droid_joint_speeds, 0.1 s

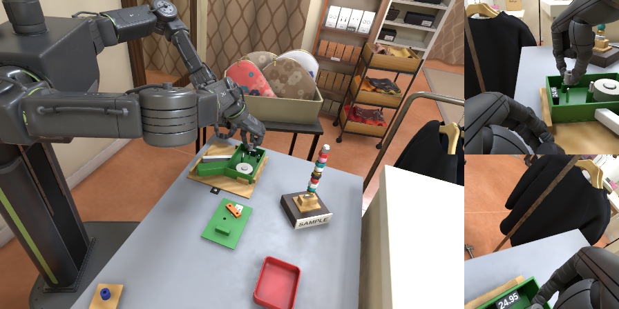R joints 98 14 -110 90 59 -67 88, 579 15 65, -1 0 -100, 100 -1 -1, 5, tips 13 26 104, 14 50 106, 5 37 56, -8 34 51, -18 34 46. L joints 99 54 -125 114 46 -14 95, 497 104 39, -11 -61 -78, -98 17 1, 18, tips 13 -24 104, 20 -56 105, 6 -54 105, -8 -36 47, -18 -35 43. Torso joints 657. Base. Camera 439 -676 585, 9 77 -63, 100 -6 8

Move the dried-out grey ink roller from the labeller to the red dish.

[0.13, 0.12, 0.09, 0.10, 0.13, -0.08, -0.12, 1.00, 0.000, 0.000, 0.000, 0.000, 0.000, 0.000, 0.000, 0.000, 0.000, 0.000, 0.000, 0.000, 0.000, 0.000, 0.000, 0.00, 0.00, 0.00, 0.00, 0.00, 0.00, 0.00, 0.96, 0.000, 0.000, 0.000, 0.000, 0.000, 0.000, 0.000, 0.000, 0.000, 0.000, 0.000, 0.000, 0.000, 0.000, 0.000, 0.000, 0.000, 0.000, 0.00]
